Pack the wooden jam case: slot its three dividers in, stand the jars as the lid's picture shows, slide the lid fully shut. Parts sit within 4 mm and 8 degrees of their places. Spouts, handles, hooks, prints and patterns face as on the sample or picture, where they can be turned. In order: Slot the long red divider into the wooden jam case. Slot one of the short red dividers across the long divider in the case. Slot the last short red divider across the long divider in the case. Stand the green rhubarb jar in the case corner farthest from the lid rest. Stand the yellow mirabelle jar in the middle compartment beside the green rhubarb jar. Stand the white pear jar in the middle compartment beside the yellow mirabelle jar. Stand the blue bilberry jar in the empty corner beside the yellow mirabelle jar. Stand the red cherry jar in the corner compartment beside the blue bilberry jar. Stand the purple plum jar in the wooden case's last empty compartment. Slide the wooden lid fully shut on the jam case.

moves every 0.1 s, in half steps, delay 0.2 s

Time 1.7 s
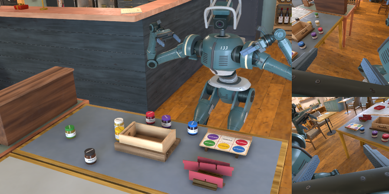C523 R534626754546533418412507453110e503677828 L628630690413548505517521596110e714668680

hold
B502501500
B509502500
B519505500
B529508500
B537510500
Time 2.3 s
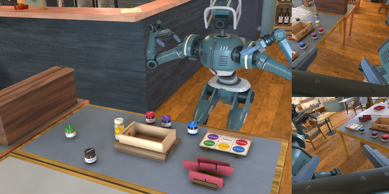C523 R534626753546533417412507454110e503677827 L627630689413548505517521596110e713668679

B545512500
B552514500
B558516500
B562517501
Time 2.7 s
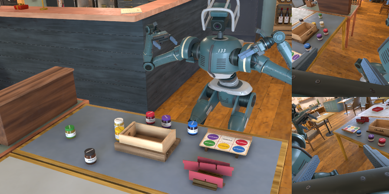C523 R528626740546533417412507454110e496677813 L621630675413548505517521596110e707668665

B566517501
B568518500
B569518500
B569519500
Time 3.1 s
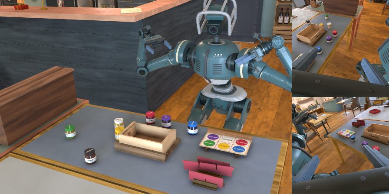C523 R515626711546533418412507453110e485677789 L609630647413548505517521596110e696668641

B568518500
B564517500
B560516500
B554515501
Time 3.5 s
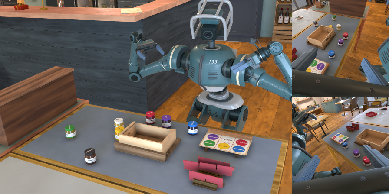C523 R503626684546533418412507453110e473677761 L597630620413548505517521596110e684668614

B548513500
B540511500
B532508500
B523506500
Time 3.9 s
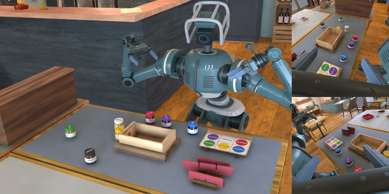C523 R495626665546533418412507453110e463677739 L588630601413548505517521596110e674668592

B514504500
hold
hold
hold
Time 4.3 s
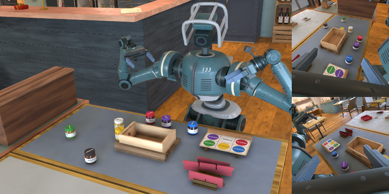C523 R490626655546533418412507453110e459677729 L584630590413548505517521596110e670668582

hold
hold
hold
L500498498
L499498492502500500500
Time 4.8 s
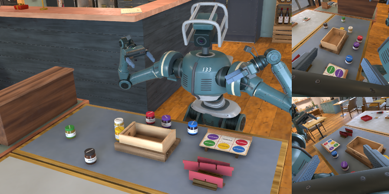C523 R490626655546533418412507453110e459677729 L584630591413548505517521596110e670668582

L496496485504502503500
L495494479503502505500e487506492
L495490471503504505500e486508488
L492490462505504505500e486506488
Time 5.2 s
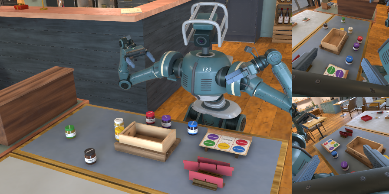C523 R490626655546533418412507453110e459677729 L584630589412547506517519597110e670668582

L489494454508504503500e484504487
L486496449508504503500e480506485
L481500442508504503500e477506482
L478506436508504503500e477508482
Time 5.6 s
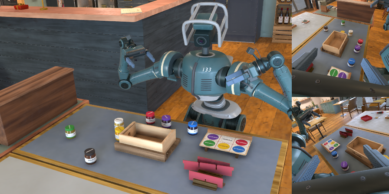C523 R490626655546533418412507453110e459677729 L582628580411544511520516597110e667670579

L473512433508504503500e475506482
L469518430508504501500e475504482
L463524429509504497500e467500476
L459534428507504495500e467500476
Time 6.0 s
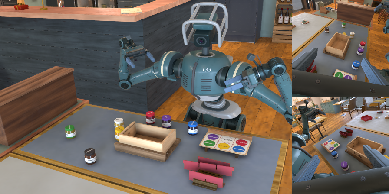C523 R490626655546533418412507453110e459677729 L577630567411542516523510597110e662671575

L455542430505504493500e465498476
L455548432503502492500e467496478
L454554434502502490500e467492478
L456560438500502486500e469488479
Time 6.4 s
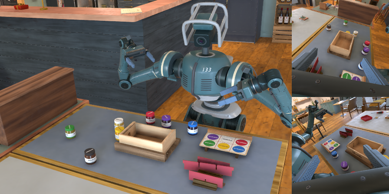C523 R490626655546533418412507453110e459677729 L570636554413544521526505596110e655671570

L457562444501504484500e471486481
L462564449499502484500e473482481
L467564452497502483500e474484484
L473562455495502483500e476486486
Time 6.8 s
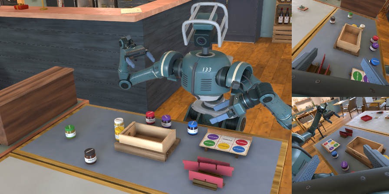C523 R490626655546533418412507453110e459677729 L559650539419553525529501596110e648669566

L478556460495502483500e474484486
L484552465495502483500e480484489
L489548470496500485500e485486491
L492540472496500487500e485486491
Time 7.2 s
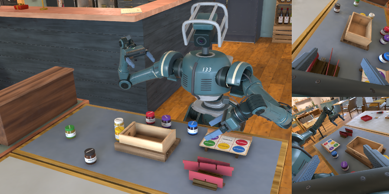C523 R490626655546533418412507453110e459677729 L554663530426563524531500595110e642665562

L496532477496500489500e489488494
L499524484495502491500e492492497
L500518490497500493500e493492495
L499510494499500496500
